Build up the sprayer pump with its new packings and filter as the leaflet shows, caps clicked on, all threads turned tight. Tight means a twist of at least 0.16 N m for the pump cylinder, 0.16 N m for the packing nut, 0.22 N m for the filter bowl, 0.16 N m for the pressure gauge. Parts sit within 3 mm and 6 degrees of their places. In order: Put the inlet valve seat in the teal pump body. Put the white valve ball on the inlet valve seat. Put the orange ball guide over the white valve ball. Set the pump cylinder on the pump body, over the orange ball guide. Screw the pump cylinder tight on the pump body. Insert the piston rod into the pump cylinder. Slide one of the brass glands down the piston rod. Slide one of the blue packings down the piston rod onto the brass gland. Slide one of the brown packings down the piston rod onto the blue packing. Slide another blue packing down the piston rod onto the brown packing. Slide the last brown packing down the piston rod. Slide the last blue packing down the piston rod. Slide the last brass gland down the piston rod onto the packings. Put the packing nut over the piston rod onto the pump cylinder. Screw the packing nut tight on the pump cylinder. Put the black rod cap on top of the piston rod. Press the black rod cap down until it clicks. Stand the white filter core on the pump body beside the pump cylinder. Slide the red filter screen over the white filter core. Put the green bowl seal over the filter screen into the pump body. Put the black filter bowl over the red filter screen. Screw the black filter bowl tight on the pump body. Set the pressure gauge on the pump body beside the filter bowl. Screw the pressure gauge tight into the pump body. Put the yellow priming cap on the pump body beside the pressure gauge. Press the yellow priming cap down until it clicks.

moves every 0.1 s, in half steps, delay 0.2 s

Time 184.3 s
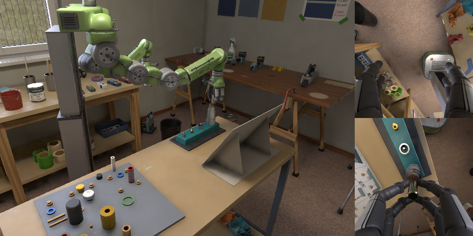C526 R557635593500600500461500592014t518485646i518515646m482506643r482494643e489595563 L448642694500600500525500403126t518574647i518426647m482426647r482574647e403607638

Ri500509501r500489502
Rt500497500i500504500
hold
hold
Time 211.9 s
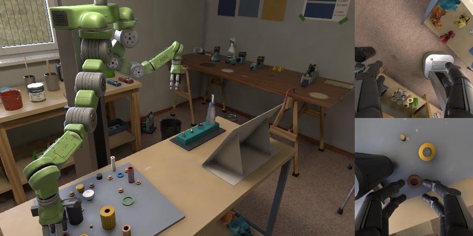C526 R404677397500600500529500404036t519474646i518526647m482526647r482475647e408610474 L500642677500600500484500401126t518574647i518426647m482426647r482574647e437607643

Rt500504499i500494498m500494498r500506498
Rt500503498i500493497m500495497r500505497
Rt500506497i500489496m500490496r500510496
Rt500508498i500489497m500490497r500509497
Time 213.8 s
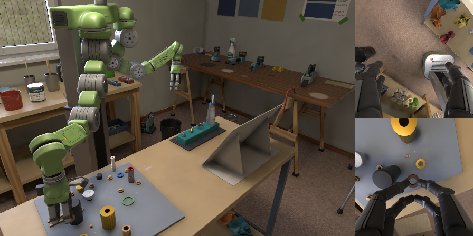C526 R414656399500600499529499404014t519485647i518515646m482506643r482495644e411609475 L500642677500600500485500401126t518574647i518426647m482426647r482574647e437607643

R615446540
R615450546
R614456552
R614458556
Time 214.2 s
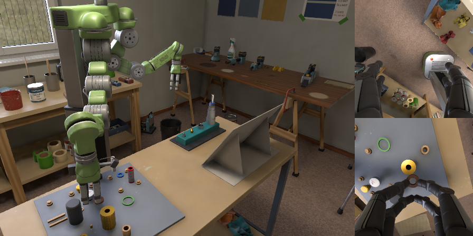C526 R437644406499600499529500404014t519485647i518515646m482506643r482495644e422608477 L500642677500600500484500401126t518574647i518426647m482426647r482574647e437607643

R611462562
R607464565
R607466569502498498500
R604468571502494498500
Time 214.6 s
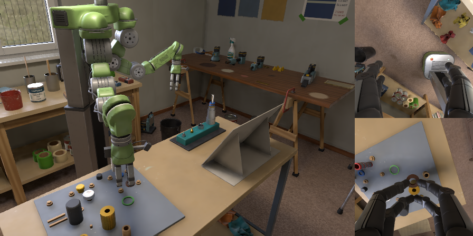C526 R461635418499600500529500404014t519485647i518515646m482506643r482495644e433602484 L500642677500600500484500401126t518574647i518426647m482426647r482574647e437607643

R602472575500488500500
R600472581500486500500
R595474584502484498500
R593474588502482498500
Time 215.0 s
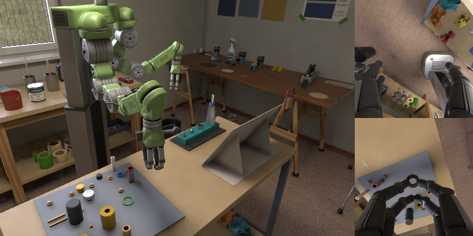C526 R480630431499600500533500406014t519485647i518515646m482506643r482495644e442595492 L500642677500600500484500401126t518574647i518426647m482426647r482574647e437607643

R591476592500482500500
R586476594500482500500
R584478595500480498500
R582478599502480498500
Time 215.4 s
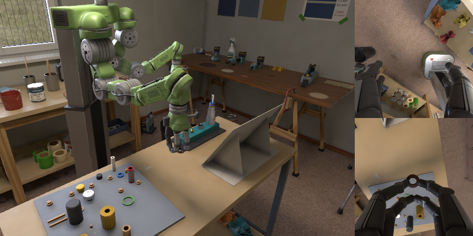C526 R503624452499600500546500411014t519485647i518515646m482506643r482495644e450590501 L500642677500600500484500401126t518574647i518426647m482426647r482574647e437607643

R576480603502478498500
R571480604500478498500
R569480608500476498500
R567482610502476500500
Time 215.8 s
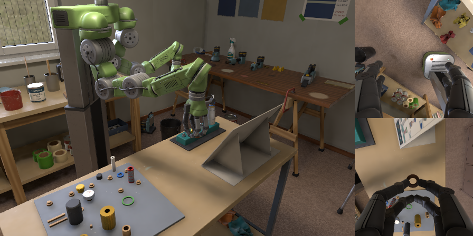C526 R520620473499600500559500419014t519485647i518515646m482506643r482495644e458586510 L500642677500600500484500401126t518574647i518426647m482426647r482574647e437607643

R561484614502476500500
R556484615500476498500
R552486617500474498500
R550484619502472500500
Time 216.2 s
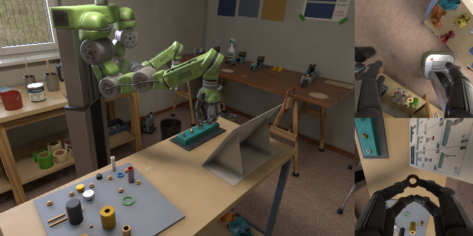C526 R532617493499600500571500429014t519485647i518515646m482506643r482495644e465582519 L500642677500600500484500401126t518574647i518426647m482426647r482574647e437607643

R544486620502472500500
R540486622500472498500
R534488623500470498500
R530486623502468498500
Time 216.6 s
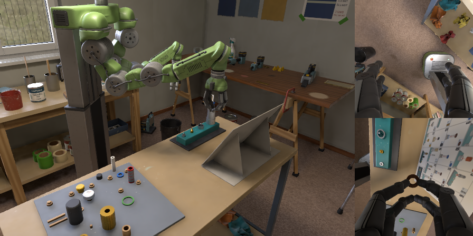C526 R544614522499600500584501446014t519485647i518515646m482506643r482495644e472579530 L500642677500600500484500401126t518574647i518426647m482426647r482574647e437607643

R526488625502468498500
R521490626502468498500
R515492626500466500500
R511494625500464500500
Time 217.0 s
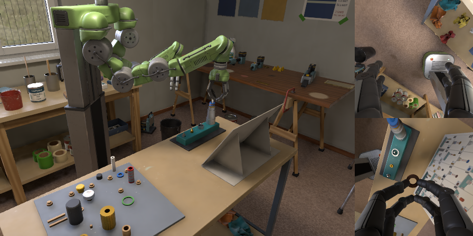C526 R550612545499600500593500464014t519485647i518515646m482506643r482495644e478577542 L500642678500600500484500401126t518574647i518426647m482426647r482574647e437607643

R504496619502462498500
R499500606502464498500
R497504578502470498500
R496508550502480498500
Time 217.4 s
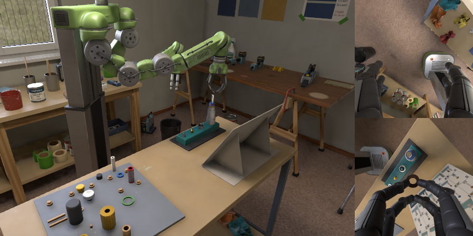C526 R553611575499600499600501493014t519485647i518515646m482506643r482495644e483575556 L500642678500600500484500401126t518574647i518426647m482426647r482574647e437607643

R496504522502490498500
Re492458501
hold
hold
